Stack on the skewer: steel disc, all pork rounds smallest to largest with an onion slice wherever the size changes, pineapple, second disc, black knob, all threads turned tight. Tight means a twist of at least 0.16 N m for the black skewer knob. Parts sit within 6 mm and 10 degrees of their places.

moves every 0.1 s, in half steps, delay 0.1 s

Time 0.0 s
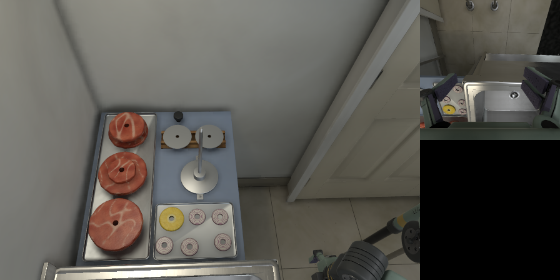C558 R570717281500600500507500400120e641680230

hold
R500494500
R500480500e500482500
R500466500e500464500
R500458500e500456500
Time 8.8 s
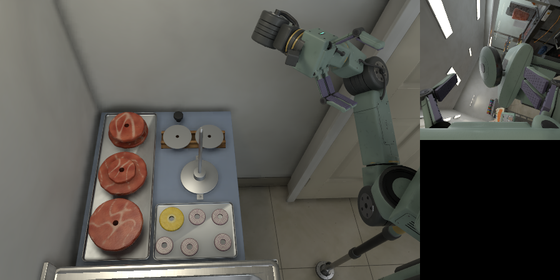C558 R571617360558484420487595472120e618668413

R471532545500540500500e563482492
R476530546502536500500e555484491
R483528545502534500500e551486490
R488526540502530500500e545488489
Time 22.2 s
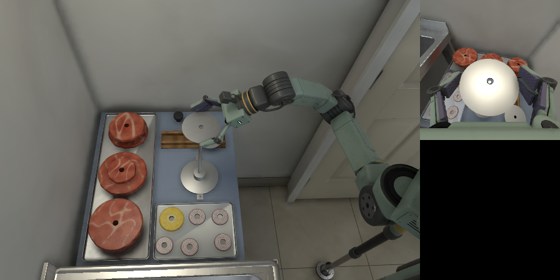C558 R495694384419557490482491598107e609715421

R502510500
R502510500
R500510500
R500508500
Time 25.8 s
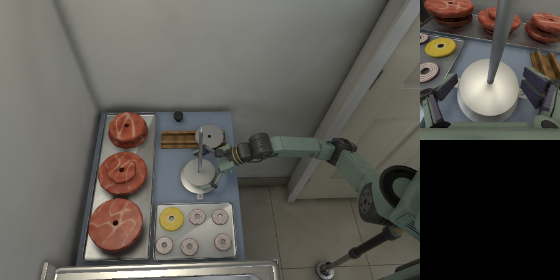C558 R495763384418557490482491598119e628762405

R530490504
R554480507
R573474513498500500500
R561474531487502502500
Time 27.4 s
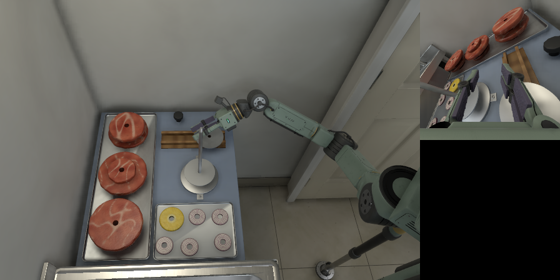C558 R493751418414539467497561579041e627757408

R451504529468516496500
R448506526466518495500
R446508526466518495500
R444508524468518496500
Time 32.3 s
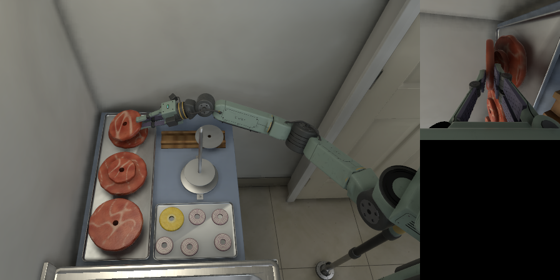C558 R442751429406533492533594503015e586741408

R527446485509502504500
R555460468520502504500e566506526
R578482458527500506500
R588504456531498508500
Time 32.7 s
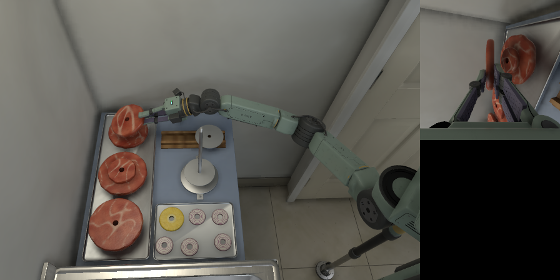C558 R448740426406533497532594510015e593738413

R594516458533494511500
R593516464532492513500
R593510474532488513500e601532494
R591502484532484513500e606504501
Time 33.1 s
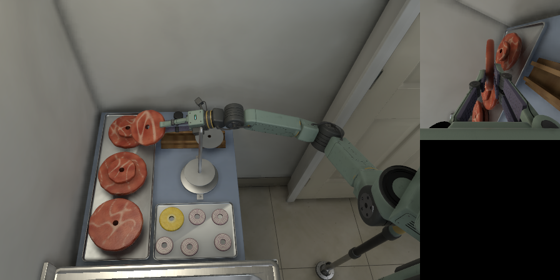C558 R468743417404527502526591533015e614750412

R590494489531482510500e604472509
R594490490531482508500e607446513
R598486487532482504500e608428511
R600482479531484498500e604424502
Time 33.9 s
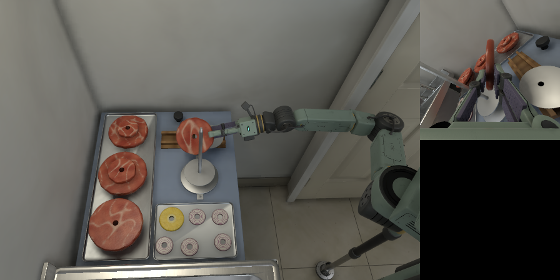C558 R510739408404525490510566574015e660730412

R587494473504478491500
R578502479489474494500
R558510487478476500500
R540518494471482502500
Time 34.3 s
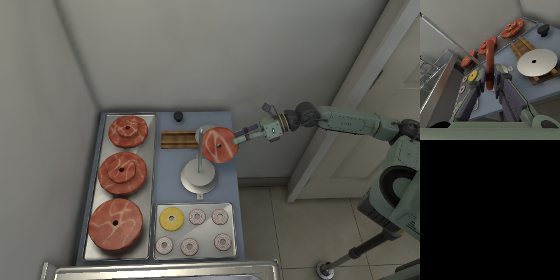C558 R532738402409533473501565576015e675736400

R529526496466490505500
R525530499462494505500
R523534498462498505500
R521536498464502507500
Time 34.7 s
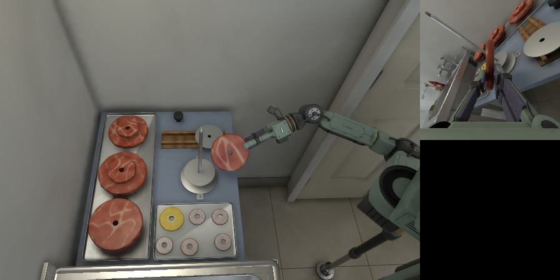C558 R539745401411522459494582557015e676751392

R521538498464502507500
R519538498464502505500
R517542497464504505500
R513542496464506507500
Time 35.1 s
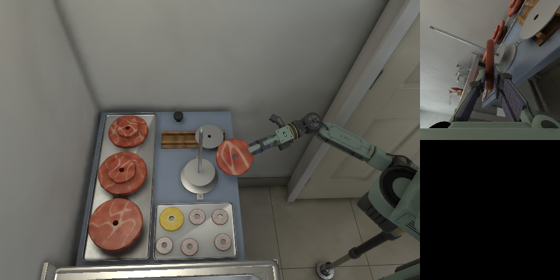C558 R543752400410508458492593535015e677760383

R511548496464506507500
R509550494466506505500
R502548492473504505500e489540455
R492544490479504504500e483534464
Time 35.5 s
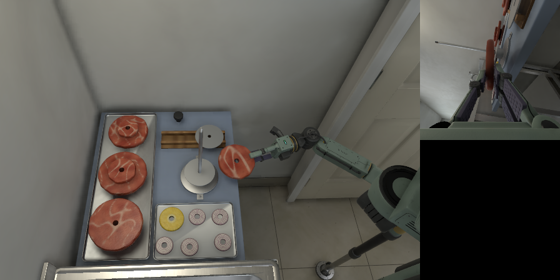C558 R545764399408491463488599507015e675773369

R487534491485502503500e486522479
R491520496e489512494
R495510497e494506499
R498502500500500500500e498502500
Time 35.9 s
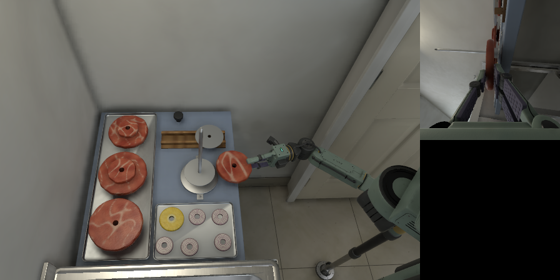C558 R543771398407486465486599498015e673776366

Re500502498
R500498500
hold
hold
R500506500
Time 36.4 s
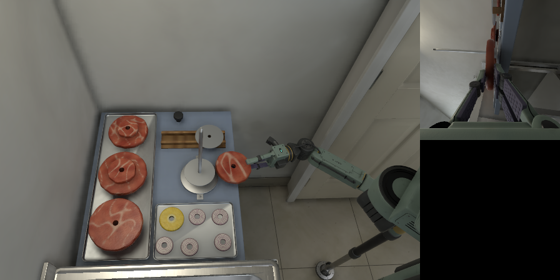C558 R543771398407487465486599499015e673776366

R498512500
R496512499
R498510498500500500519
R498506498
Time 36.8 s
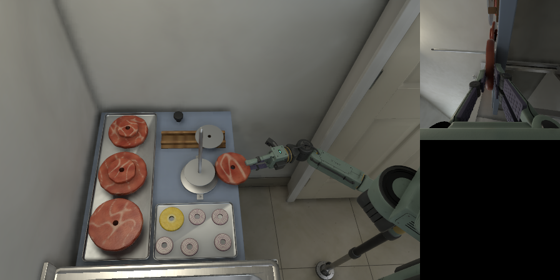C558 R543774397407487465487599499015e672777366

R500502500
hold
hold
hold
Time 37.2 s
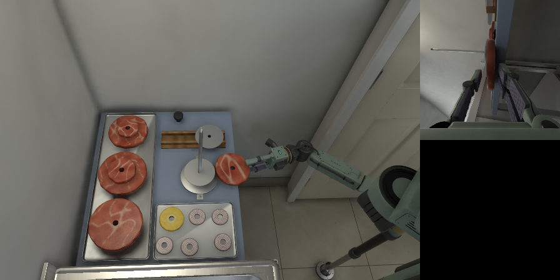C558 R543774397407487465486599499035e672777365

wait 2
R513500505
R528498512
R541486518
R546470524504500499500
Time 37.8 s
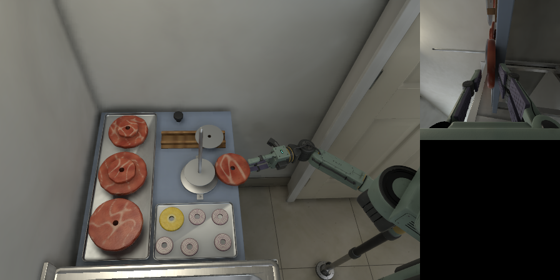C558 R547773399407487465486599498035e675775364

R526454534515500499500
R497444544527498499540
R471448545533498500540
R451454539536500501540
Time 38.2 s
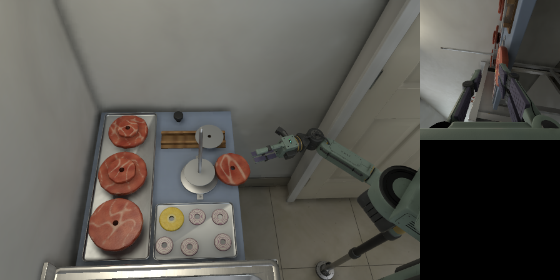C558 R550763407407493463487598513038e675769374

R436458532537500499540
R429464527537502499540
R423470519536502501535
R414472513539500500500
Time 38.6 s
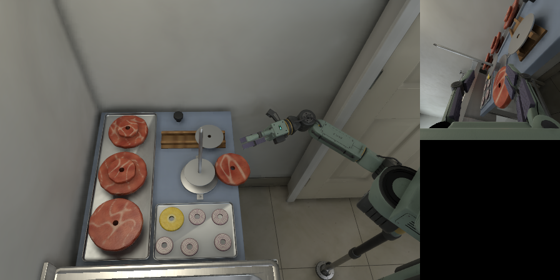C558 R536754414408504462488591540072e666762391

R405478507539500500500
R401486505538502502500
R397494504538502502500
R394502507536502501500
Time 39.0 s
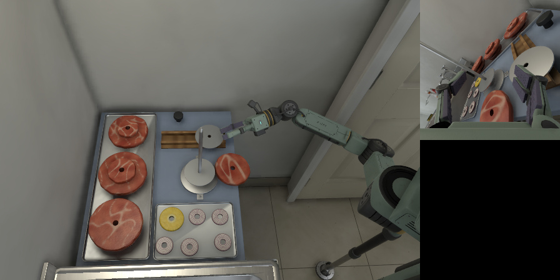C558 R518750416408514463487578562093e656756402

R393508515536500503500
R392516519536500501500
R396520522535502499500
R394520522537502497500
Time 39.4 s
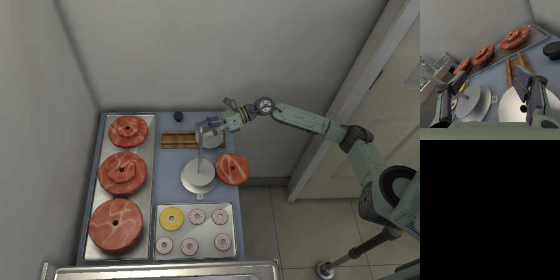C558 R492751419408524468485555582093e631747414

R396520520538504493500
R398518518536508491500
R405510516537510489500
R410500513536510485500
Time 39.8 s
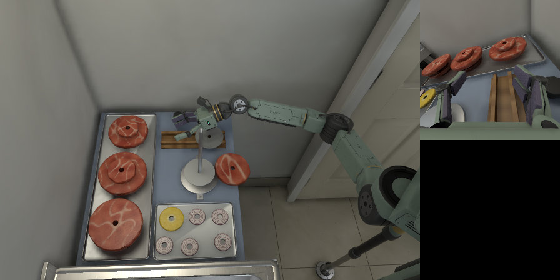C558 R469755423409536478489532594093e611734418

R418488512534510484500e409404504
R418480510536512483500e408406492
R420478511534512482500e406408479
R418476512532512484500
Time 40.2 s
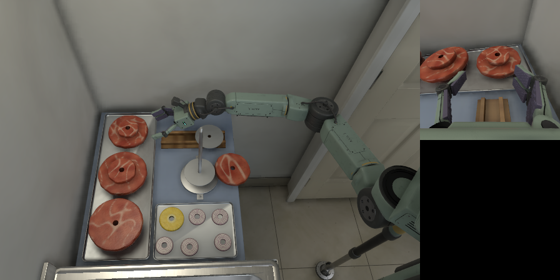C558 R451751425414550495498507600093e590715417

R426488514527510487500
R439504510520508492500
R460516508513506495500
R478518506
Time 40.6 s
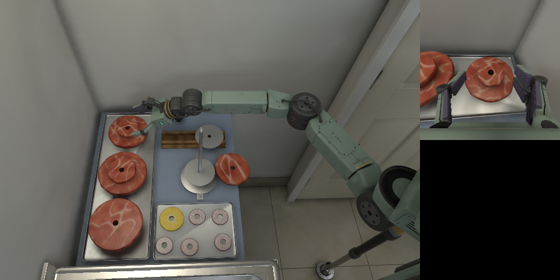C558 R437749426418557508503491600093e576708410

R495514505
R499508504
hold
hold
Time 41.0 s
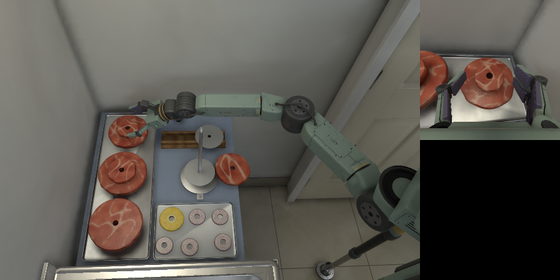C558 R434751427419557510504488599093e573709408

hold
R496510501
R487520504
R479528502
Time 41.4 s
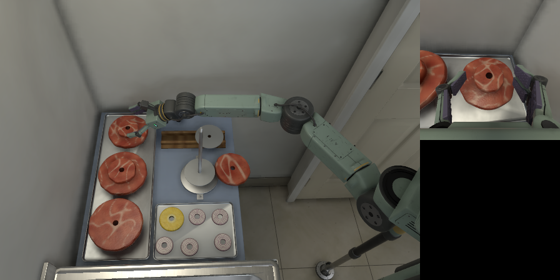C558 R432753427419557510504488599093e571711407

R475534501
R479530502
R485522503
R491510502
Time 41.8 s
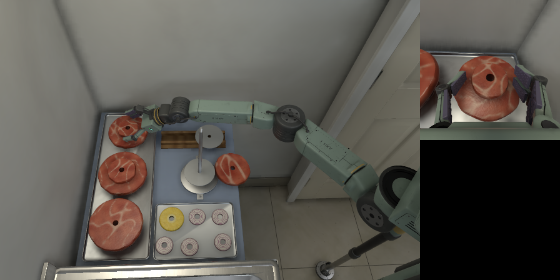C558 R428760428419557510504489599093e566715402

hold
hold
R500500500500500500478
hold
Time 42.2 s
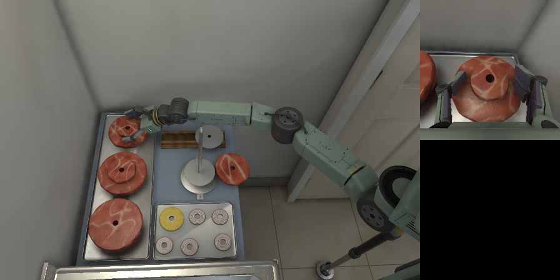C558 R428760428419557510504488599092e565716402

hold
hold
hold
hold
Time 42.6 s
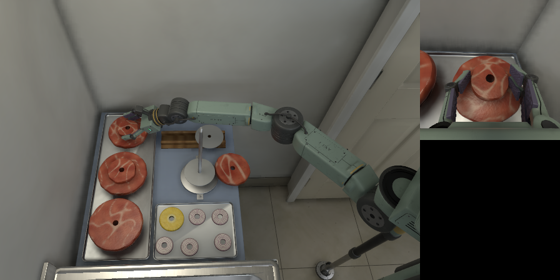C558 R428760428419557510504488599076e565716402

hold
hold
R500500500500500500495
hold
hold
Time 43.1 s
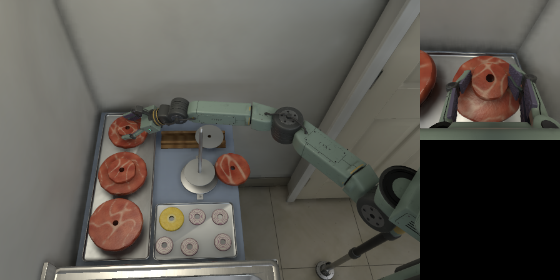C558 R428760428419557510504488599074e565716402

hold
hold
R500486500
R498468498
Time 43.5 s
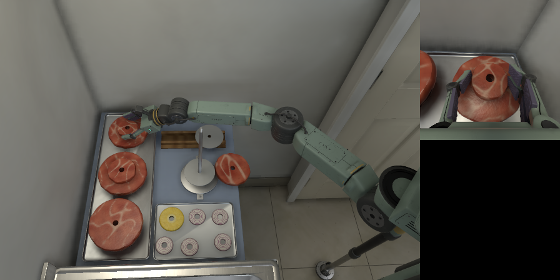C558 R428760428419557510504488599073e565715402

R496442489497502495500
R496424479495506487500
R495414462492510478500
R498418449489514471500
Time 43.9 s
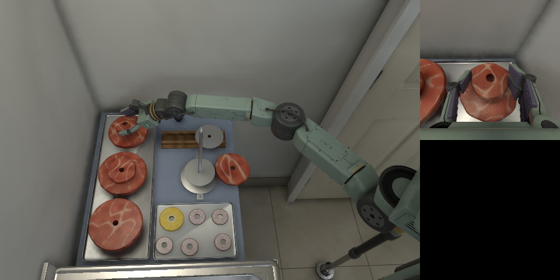C558 R427746424423563511507491599073e562704399

R505424436488514467500
R513430427486512467500
R524436421486512467500
R535442419486510467500
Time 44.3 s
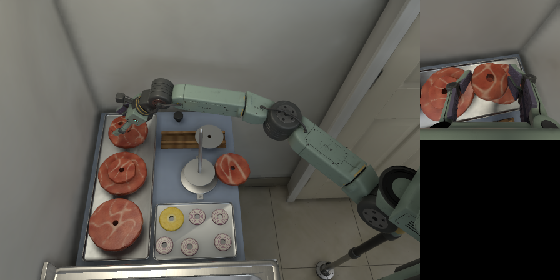C558 R429730410441580511515498599073e552691386

R543446417484508466500
R552452415484506468500
R558456416485502473500
R561460418487502475500
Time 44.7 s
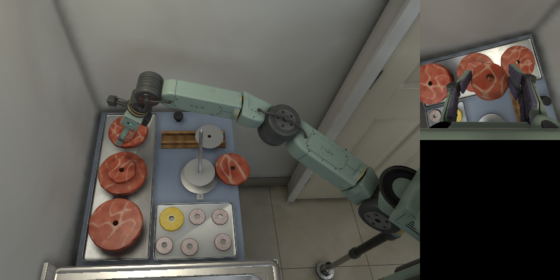C558 R439718391462592504521505598073e550682379

R563462419486500477500
R565462419486498479500
R570464424487498481500
R572464425487496485500
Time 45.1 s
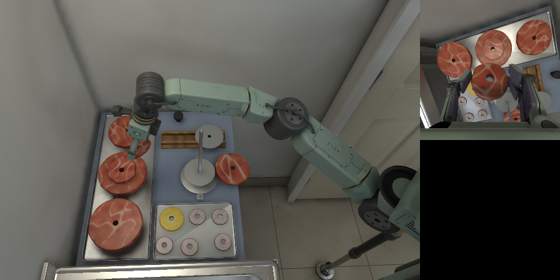C558 R451711376475597496523510597073e553676380

R576464426488492487500
R575464429489490492500
R578464434491488496500e537490538
R582462439492486500500e540496543
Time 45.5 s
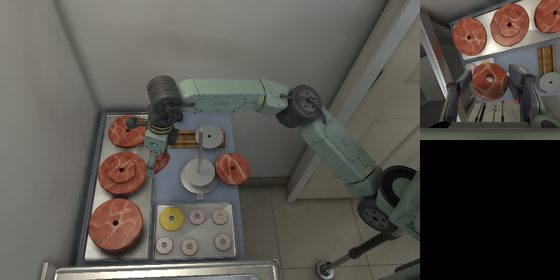C558 R467702359483598488519515597073e561670386

R586460446495482505500e551492543
R589458453496480509500e550502545
R593454464495476513500e549516551
R596454478495474515500e559514553
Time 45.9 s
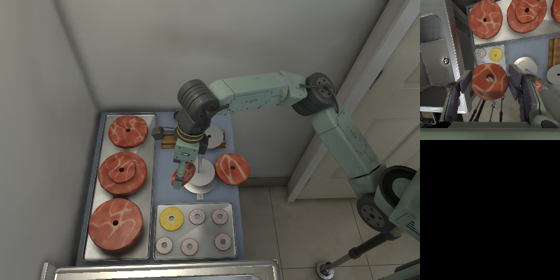C558 R488692346480596482504519598073e574670398

R598452497496472518500e571512553
R595450515498470520500
R585454531498470522500
R575460546497470524500e578532546
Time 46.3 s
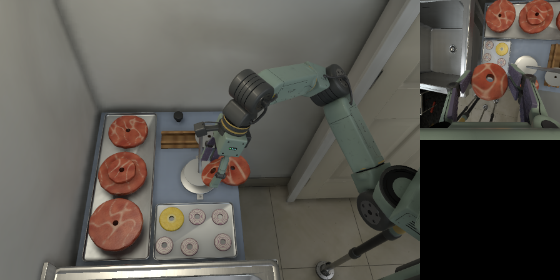C558 R506683345472593477484519597073e586672406

R553466560499472526500e573538541
R531474567500474529500
R502488574500476531500
R475502575500480533500
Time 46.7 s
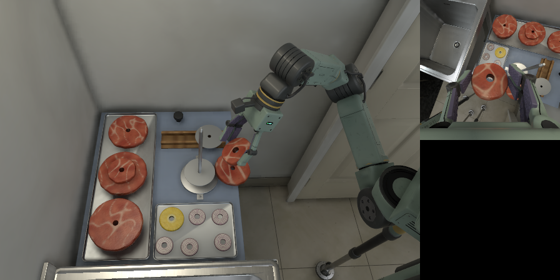C558 R518675359457585468458512590073e603684417

R452512576499484535500
R438520573501488537500
R429528567501490535500
R426534563499492535500
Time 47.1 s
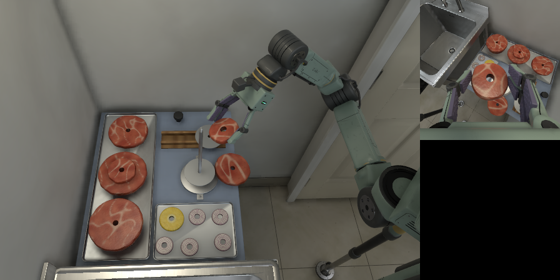C558 R507679375441571462446500584073e604701420

R442538547498494530500
R461538531499496524500
R485528511499498514500
R502518498
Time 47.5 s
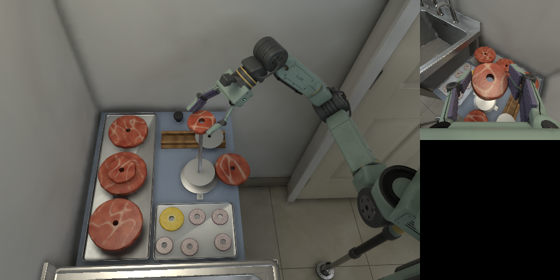C558 R496687385430558458443489581073e604715421

R507508497502500502500
hold
hold
hold
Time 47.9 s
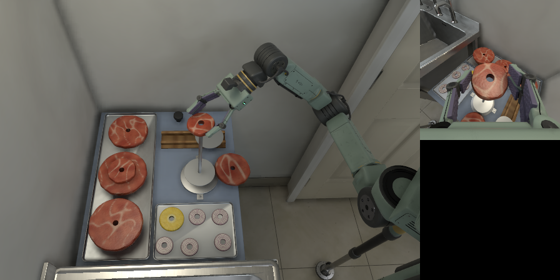C558 R497688384429557459443488581073e605716421

hold
R500512498
R502524498
R502534500
R500540500
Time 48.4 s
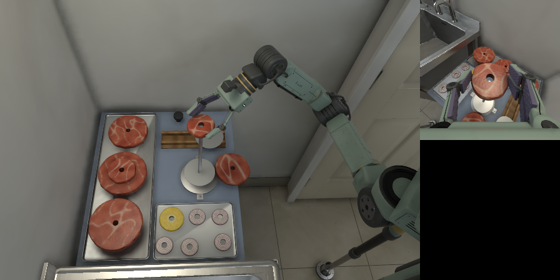C558 R497692384429557459443488581073e606719421

R500548500
R500556500e509546494
R500576500
R500592500
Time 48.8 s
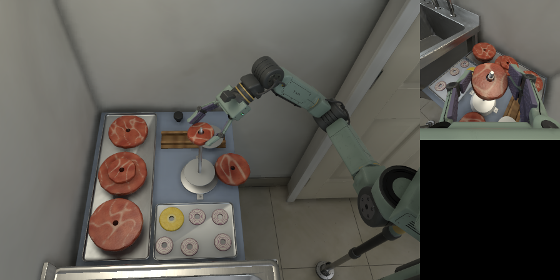C558 R497703384429557459443488581073e609730419

R500602500
R502598500
R502602498
R500604498
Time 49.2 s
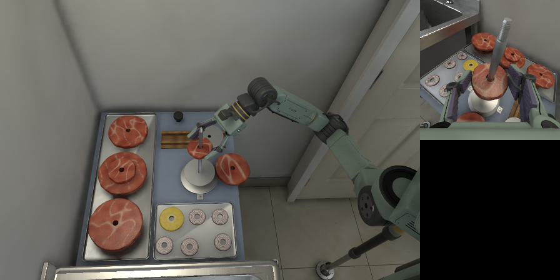C558 R497726384429557458443488581073e615746415

R500602500500500498500
R500598500
R502590500e517558465
R502576500
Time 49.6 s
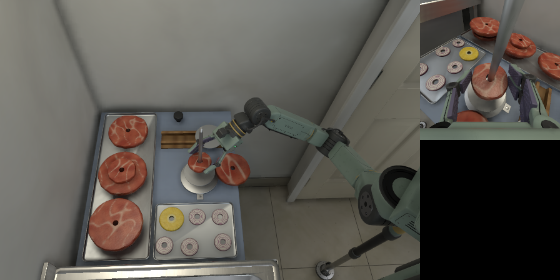C558 R497748384429557458443488581073e620759407

R500552500
R500530500500500500514
R500514500
hold
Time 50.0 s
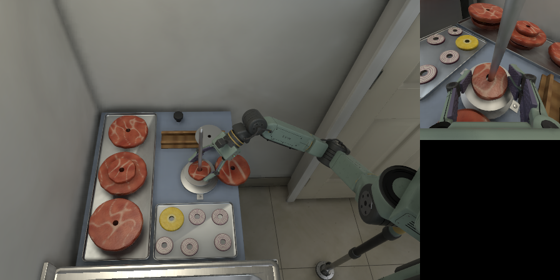C558 R497758384429557458443488581074e621764404

hold
hold
hold
hold
hold
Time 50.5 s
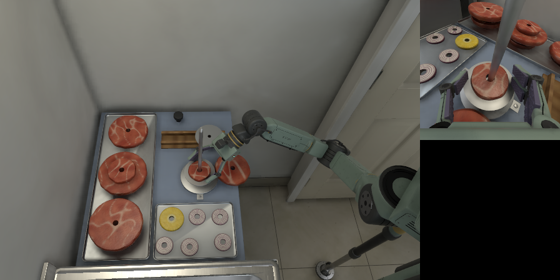C558 R497758384429557458443488581087e621764404

R513494509
R527488516
R549480530
R564468539498500500460
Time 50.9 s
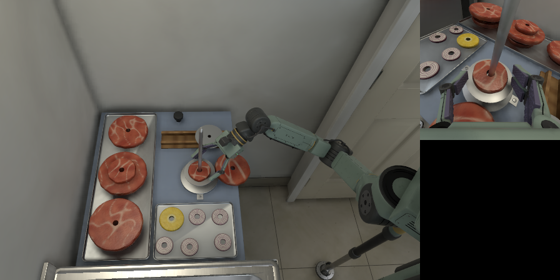C558 R502756386429557458443488581087e624764404

R553442539487500495460
R532416533475500493460
R511398525469500492460
R495396515465500491460
